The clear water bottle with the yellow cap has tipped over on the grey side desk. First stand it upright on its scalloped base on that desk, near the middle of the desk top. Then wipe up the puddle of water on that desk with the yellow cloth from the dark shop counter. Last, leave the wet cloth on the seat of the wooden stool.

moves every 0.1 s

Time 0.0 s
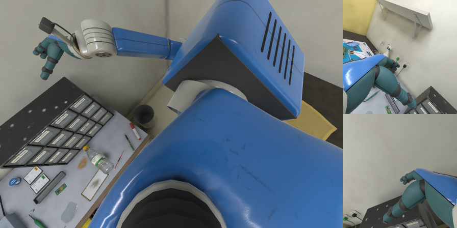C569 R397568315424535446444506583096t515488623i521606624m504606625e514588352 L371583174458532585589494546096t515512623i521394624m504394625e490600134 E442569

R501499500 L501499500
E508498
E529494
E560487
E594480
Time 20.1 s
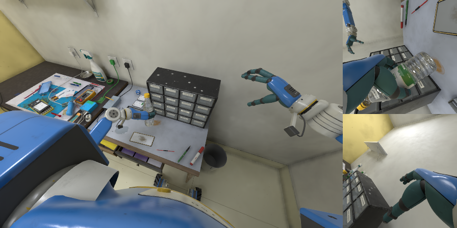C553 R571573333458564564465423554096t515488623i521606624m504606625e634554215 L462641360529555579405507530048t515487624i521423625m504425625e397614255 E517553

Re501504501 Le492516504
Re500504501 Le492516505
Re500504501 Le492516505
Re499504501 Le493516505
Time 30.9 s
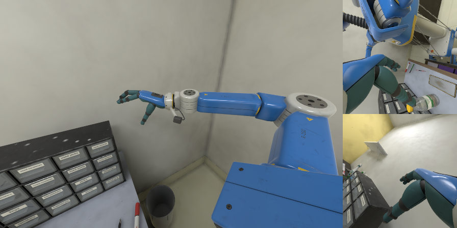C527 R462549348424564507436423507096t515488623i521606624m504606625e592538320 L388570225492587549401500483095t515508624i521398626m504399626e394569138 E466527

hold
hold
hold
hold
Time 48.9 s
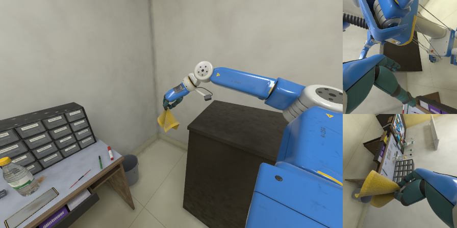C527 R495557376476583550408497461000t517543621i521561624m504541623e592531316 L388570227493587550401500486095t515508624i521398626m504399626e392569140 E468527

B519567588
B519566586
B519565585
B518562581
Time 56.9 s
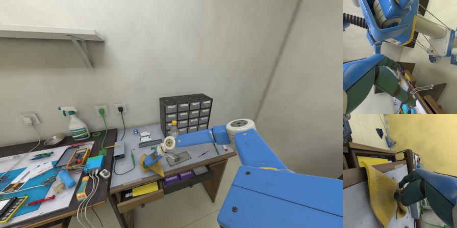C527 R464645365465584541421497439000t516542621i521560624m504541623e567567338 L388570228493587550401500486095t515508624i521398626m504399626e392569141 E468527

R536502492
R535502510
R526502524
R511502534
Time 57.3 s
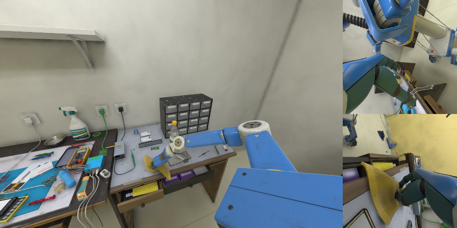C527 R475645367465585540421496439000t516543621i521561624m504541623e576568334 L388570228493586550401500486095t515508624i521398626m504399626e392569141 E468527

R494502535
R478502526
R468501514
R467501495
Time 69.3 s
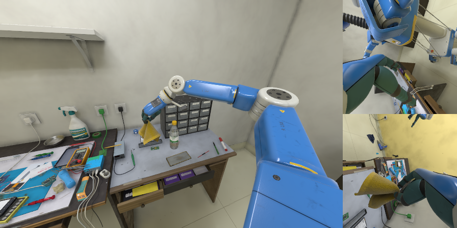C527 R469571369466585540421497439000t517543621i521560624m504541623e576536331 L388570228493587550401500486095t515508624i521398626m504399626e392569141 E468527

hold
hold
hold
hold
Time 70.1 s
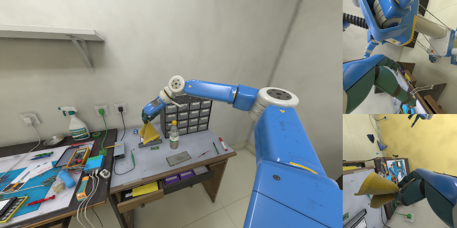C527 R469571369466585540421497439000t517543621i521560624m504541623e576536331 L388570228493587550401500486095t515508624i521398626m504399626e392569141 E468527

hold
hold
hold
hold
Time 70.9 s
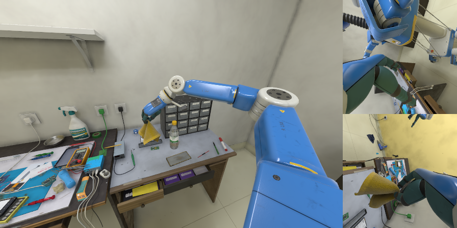C527 R469571369466585540421497439000t517543621i521560624m504541623e576536331 L388570228493587550401500486095t515508624i521398626m504399626e392569141 E468527

hold
hold
hold
hold
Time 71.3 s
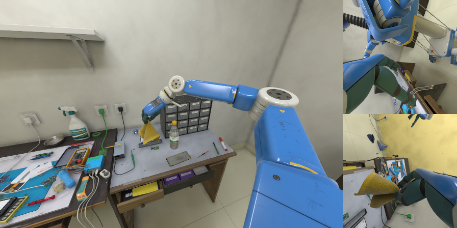C527 R469571369466585540421497439000t517543621i521560624m504541623e576536331 L388570228493587550401500486095t515508624i521398626m504399626e392569141 E468527

hold
hold
hold
hold
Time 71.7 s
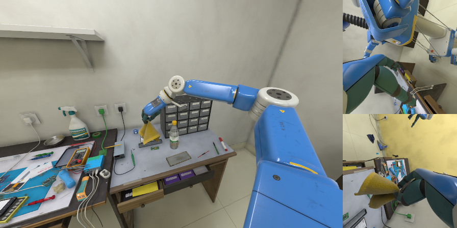C527 R469571369466585540421497439000t517543621i521560624m504541623e576536331 L388570228493587550401500486095t515508624i521398626m504399626e392569141 E468527

hold
hold
hold
hold
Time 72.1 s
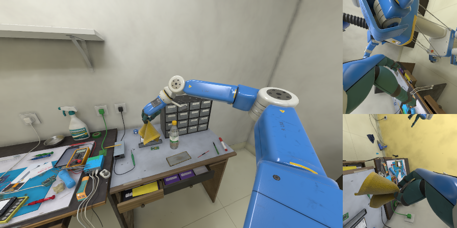C527 R469571369466585540421497439000t517543621i521560624m504541623e576536331 L388570228493587550401500486095t515508624i521398626m504399626e392569141 E468527

hold
hold
hold
hold
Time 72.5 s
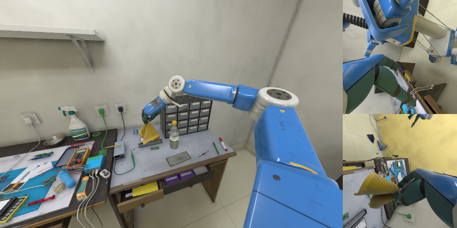C527 R469571369466585540421497439000t517543621i521560624m504541623e576536331 L388570228493587550401500486095t515508624i521398626m504399626e392569141 E468527

hold
hold
hold
hold
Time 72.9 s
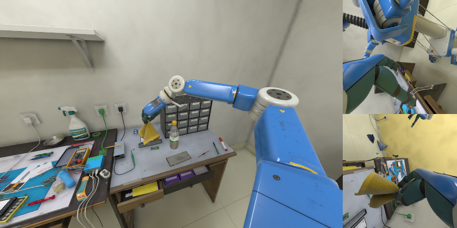C527 R469571369466585540421497439000t517543621i521560624m504541623e576536331 L388570228493587550401500486095t515508624i521398626m504399626e392569141 E468527

hold
hold
hold
hold
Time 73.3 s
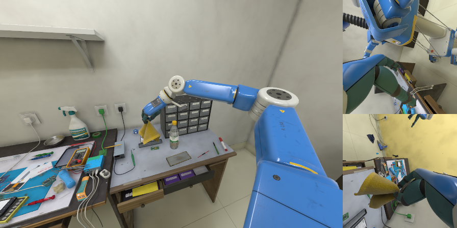C527 R469571369466585540421497439000t517543621i521560624m504541623e576536331 L388570228493587550401500486095t515508624i521398626m504399626e392569141 E468527

hold
hold
hold
hold
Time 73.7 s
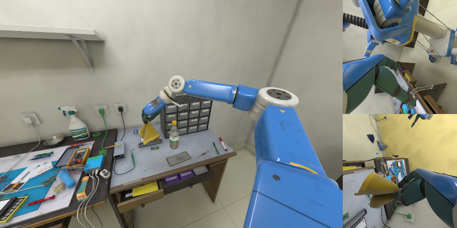C527 R469571369466585540421497439000t517543621i521560624m504541623e576536331 L388570228493587550401500486095t515508624i521398626m504399626e392569141 E468527

hold
hold
hold
hold
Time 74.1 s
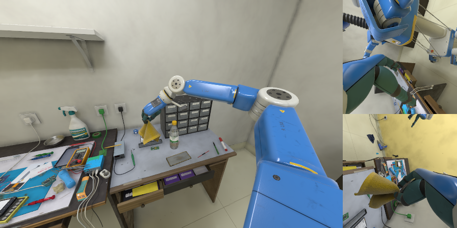C527 R469571369466585540421497439000t517543621i521560624m504541623e576536331 L388570228493587550401500486095t515508624i521398626m504399626e392569141 E468527

hold
hold
hold
B500500501
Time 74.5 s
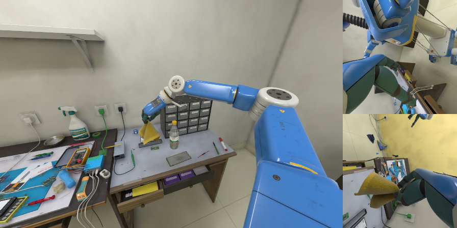C527 R469571369466585540421497439000t517543621i521560624m504541623e576536331 L388570228493587550401500486095t515508624i521398626m504399626e392569141 E468527

B500501504
B501504510
B502507516
B503510522
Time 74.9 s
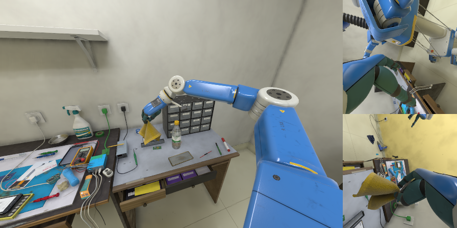C527 R469571369465585540421496439000t517543621i521560624m504541623e575536331 L388569227493587549401499486095t515508624i521398626m504399626e391569140 E467527

B504513528
B504516534
R499498498 B504518539
B505520545
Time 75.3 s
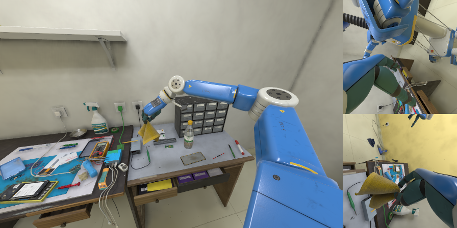C527 R469571369465585540421496439000t517543621i521560624m504541623e575536330 L388570227493587549401500486095t515508624i521398626m504399626e392569140 E467527

B506522550
B506524555
B506527561
B507528565
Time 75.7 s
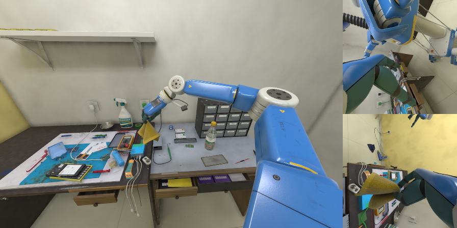C527 R469571369465585540421496439000t517543621i521560624m504541623e575536330 L388570227493587549401500486095t515508624i521398626m504399626e392569140 E467527

B507531569
B507532572
B507534576
B508535579
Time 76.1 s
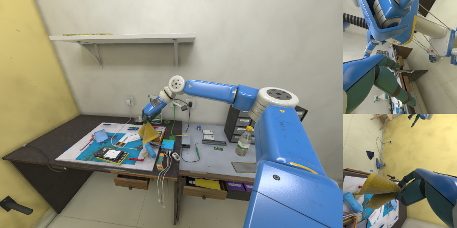C527 R469571369465585540421496439000t517543621i521560624m504541623e575536331 L388570227493587550401500486095t515508624i521398626m504399626e392569140 E468527

B508537583
B508538585
B508539588
B509540588
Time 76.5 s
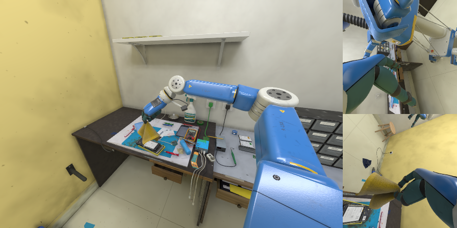C527 R469571369465585540421496439000t517543621i521560624m504541623e570536332 L388570227493587550401500486095t515508624i521398626m504399626e392569136 E468527

B509541591
B509541591
B508540591
B508541592
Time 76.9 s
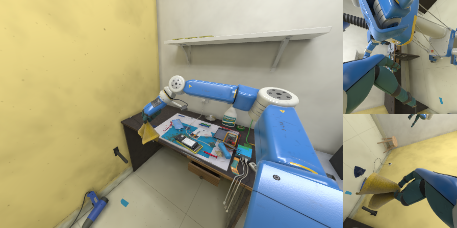C527 R469571369466585540421496439000t518543621i521561624m504541623e576536330 L388570227493587550401500486095t515508624i521398626m504399626e392569140 E468527

B508540590
B509541591
B509540590
B508539588
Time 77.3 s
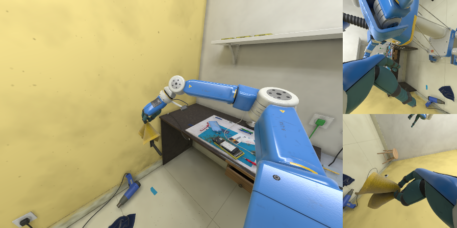C527 R469571369466585540421497439000t518543621i521561624m504541623e576536331 L388570227493587550401500486095t515508624i521398626m504399626e392569140 E468527

B508538585
B508537583
B508536580
B507535578
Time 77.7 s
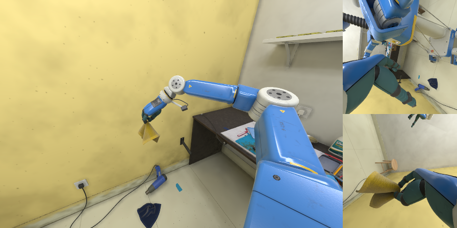C527 R469571369466585540421497439000t518543621i521561624m504541623e576536331 L388570227493586550401500486095t515508624i521398626m504399626e392569141 E468527

B507533574
B507531570
B507529566
B506527562
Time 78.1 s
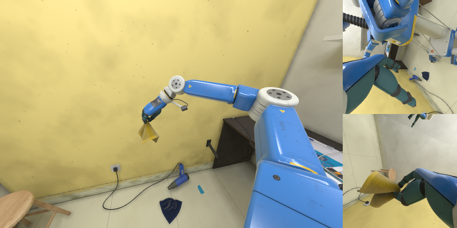C527 R469571369466585540421497439000t518543621i521561624m504541623e576536331 L389570228493586550401500486095t515508624i521398626m504399626e393569141 E468527

B506525557
B506523553
B506521547
B504519541
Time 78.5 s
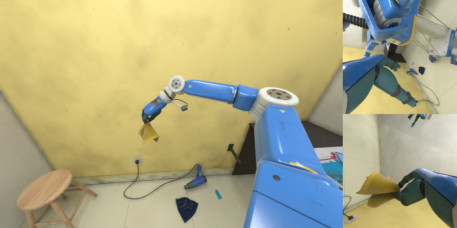C527 R469571370466585540421497439000t518543621i521561624m504541623e576536331 L389570228493586550401500486095t515508624i521398626m504399626e393569141 E468527

B504516536
B503513531
B503510524
B502508518
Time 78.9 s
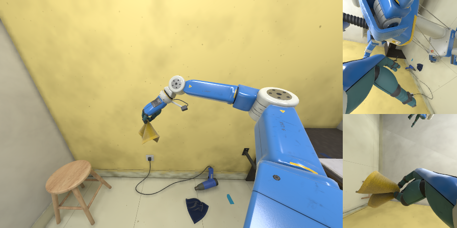C527 R469571370466585540421497439000t518543621i521561624m504541623e576536331 L389570228493586550401500486095t515508624i521398626m504399626e393569141 E468527

B502506512
B501503506
hold
hold
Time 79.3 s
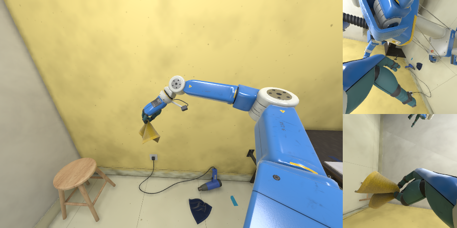C527 R469571370466585540421497439000t518543621i521561624m504541623e576536331 L389570228493587550401500486095t515508624i521398626m504399626e393569141 E468527

hold
hold
hold
hold
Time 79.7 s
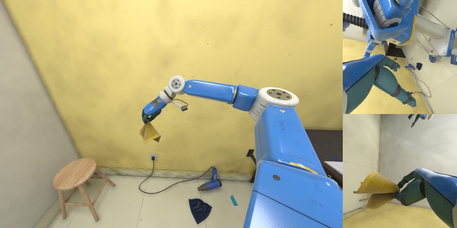C527 R469571370466585540421497439000t518543621i521561624m504541623e576536331 L388570228493587550401500486095t515508624i521398626m504399626e392569141 E468527

hold
hold
hold
hold
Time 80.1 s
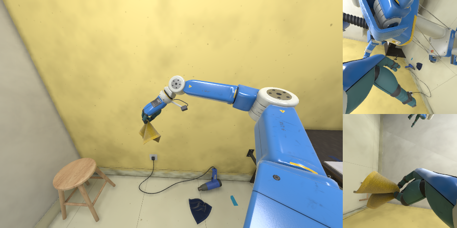C527 R469571370466585540421497439000t518543621i521561624m504541623e576536331 L388570228493587550401500486095t515508624i521398626m504399626e392569141 E468527

hold
hold
hold
hold
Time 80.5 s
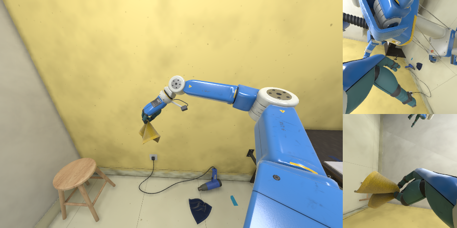C527 R469571370466585540421497439000t518543621i521561624m504541623e576536331 L388570228493587550401500486095t515508624i521398626m504399626e392569141 E468527

hold
hold
hold
hold
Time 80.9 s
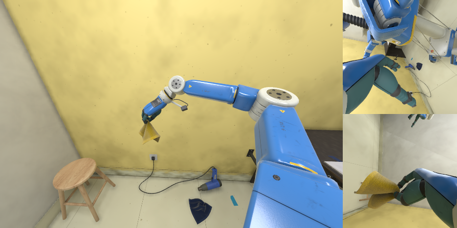C527 R469571370466585540421497439000t518543621i521561624m504541623e576536331 L388570228493587550401500486095t515508624i521398626m504399626e392569141 E468527

hold
hold
hold
hold
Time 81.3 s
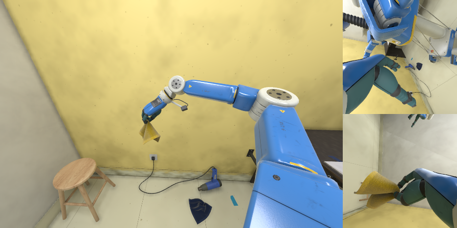C527 R469571370466585540421497439000t518543621i521561624m504541623e576536331 L388570228493587550401500486095t515508624i521398626m504399626e392569141 E468527

hold
hold
hold
hold
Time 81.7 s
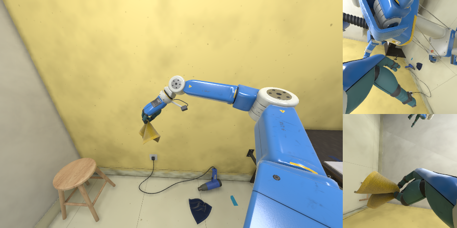C527 R469571370466585540421497439000t518543621i521561624m504541623e576536331 L388570228493587550401500486095t515508624i521398626m504399626e392569141 E468527

hold
hold
hold
hold
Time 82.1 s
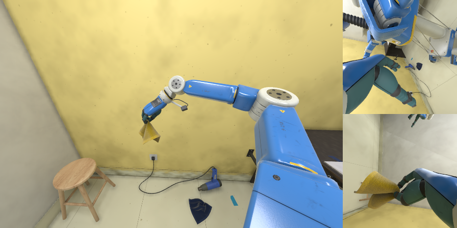C527 R469571370466585540421497439000t518543621i521561624m504541623e576536331 L388570228493587550401500486095t515508624i521398626m504399626e392569141 E468527

hold
hold
hold
hold
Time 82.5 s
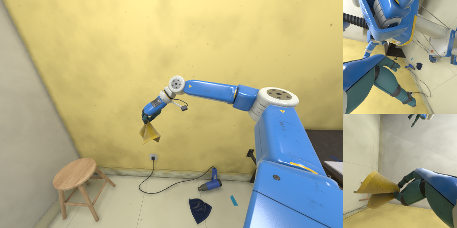C527 R469571370466585540421497439000t518543621i521561624m504541623e576536331 L388570228493587550401500486095t515508624i521398626m504399626e392569141 E468527

hold
hold
E500501
E500514
